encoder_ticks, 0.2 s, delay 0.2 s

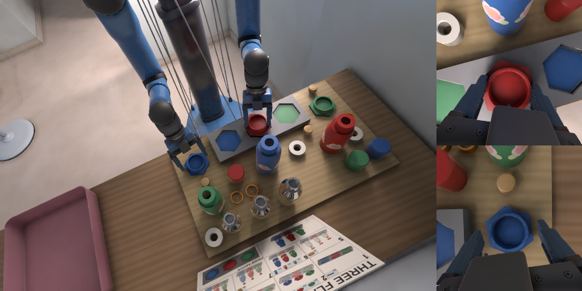R joints 1 -8 130 4 -99 -8, 444 -207 68, 39 6 -92, 15 -99 0, 89. L joints -22 -4 130 1 -103 -3, 426 69 85, 35 -17 -92, -44 -90 0, 71. Torso joints 635. Base. Camera 824 -145 829, -45 5 -89, 40 90 -15
2059,1962,3525,2093,918,1958,89,1796,2001,3527,2064,875,2014,71,635,0,0,2048

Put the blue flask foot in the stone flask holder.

2053,1953,3499,2093,952,1956,89,1797,1981,3505,2062,921,2009,65,635,0,0,2048
